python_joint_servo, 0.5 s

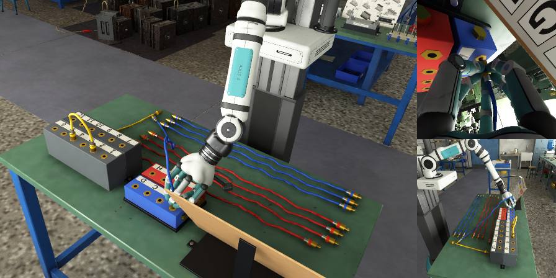R joints -20 63 88 -88 29 124, 733 112 96, 54 -32 -78, 73 -30 62, 13, tips 0 -18 144, 13 -5 147, 8 10 145, -9 10 146, -14 -6 147. Torso joints 862. Base. Camera 1290 560 798, -70 -44 -57, -57 82 6
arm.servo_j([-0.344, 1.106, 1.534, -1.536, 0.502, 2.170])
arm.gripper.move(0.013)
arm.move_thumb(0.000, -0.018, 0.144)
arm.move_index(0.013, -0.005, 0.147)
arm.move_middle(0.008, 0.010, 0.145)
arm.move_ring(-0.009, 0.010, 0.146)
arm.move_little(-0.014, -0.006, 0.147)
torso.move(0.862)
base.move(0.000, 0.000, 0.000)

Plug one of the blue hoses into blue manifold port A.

arm.servo_j([-0.343, 1.109, 1.532, -1.534, 0.501, 2.168])
arm.gripper.move(0.000)
arm.move_thumb(0.000, -0.014, 0.141)
arm.move_index(-0.004, 0.001, 0.137)
arm.move_middle(0.000, 0.000, 0.138)
arm.move_ring(0.002, -0.002, 0.137)
arm.move_little(0.002, 0.000, 0.137)
